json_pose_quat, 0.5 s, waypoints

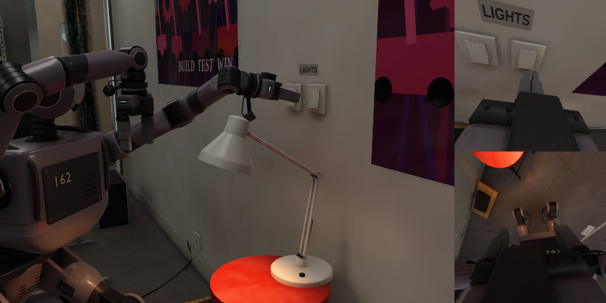R 341 18 969, 0 0 -100, 0 -100 0, 94. L 682 321 1064, 72 64 -26, 67 -74 1, 6. Camera 935 -904 1151, -35 92 -19, 94 35 -2
{"right": {"position": [0.341, 0.018, 0.969], "rotation": [0.001, -1.000, 0.000, 0.000], "gripper": 0.094}, "left": {"position": [0.682, 0.321, 1.064], "rotation": [0.215, -0.742, -0.286, -0.567], "gripper": 0.006}}

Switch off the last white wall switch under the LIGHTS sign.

{"left": {"position": [0.649, 0.273, 1.064], "rotation": [0.215, -0.745, -0.285, -0.563], "gripper": 0.094}}
